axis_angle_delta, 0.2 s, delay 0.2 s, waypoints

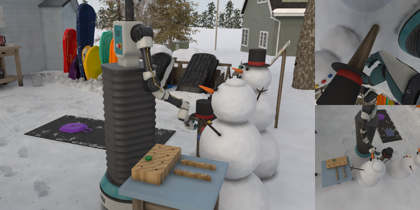R 404 -255 696, 88 48 -1, 0 -1 -100, 30, tips 15 24 124, 24 69 125, 6 69 125, -10 40 66, -21 39 60. Base. Camera -874 -1939 1451, 47 84 -28, 87 -49 0

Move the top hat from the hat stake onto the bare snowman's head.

position: 3.5 1.9 0.1; rotation: -0.70 0.46 0.54 0.1; gripper: 2.8; thumb: 0.0 0.2 0.0; index: 0.0 -0.3 0.0; middle: 0.0 -0.2 0.0; ring: 0.0 0.0 0.0; little: 0.1 0.0 0.0
base: 0.0 0.0 0.0
